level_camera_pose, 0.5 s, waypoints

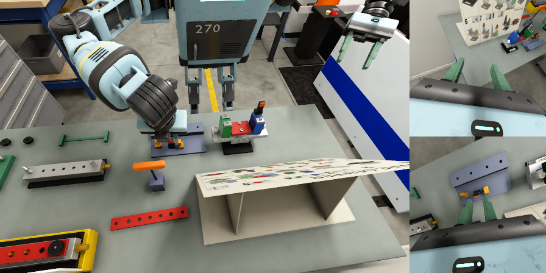R -92 458 321, -1 95 31, 100 1 1, 24. L 444 339 508, -35 63 -69, -89 1 46, 60. Base. Camera 566, 2 82 57, 100 -2 0
R477614330499595531600501501024 L611585377465563431411501546060 B500500500

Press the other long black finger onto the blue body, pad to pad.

R476615330497595530600501507024 B499500500
